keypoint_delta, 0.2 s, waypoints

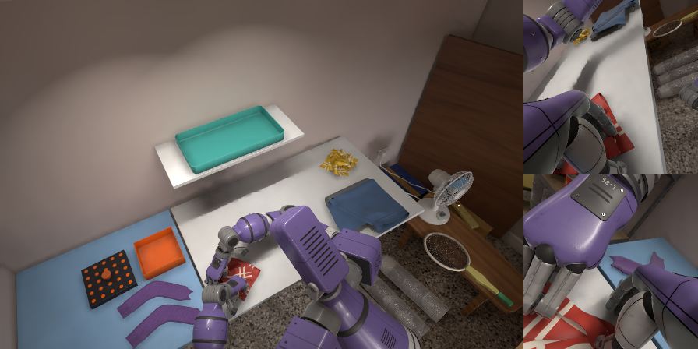R -219 1306 586, -1 100 0, -58 0 -81, 38, tips 15 21 124, 21 73 125, 4 73 126, -13 73 122. L -135 1305 524, -1 100 0, -55 0 -83, 38, tips 15 -20 124, 21 -73 125, 4 -73 125, -12 -74 122. Base. Camera 1329, -3 74 67, 100 3 0

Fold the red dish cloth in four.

R495500491498500497504500504t500500500i500500500m500500500r500500500 L496500492501500504496500497t500500500i500500500m500500500r500500500 B499500500
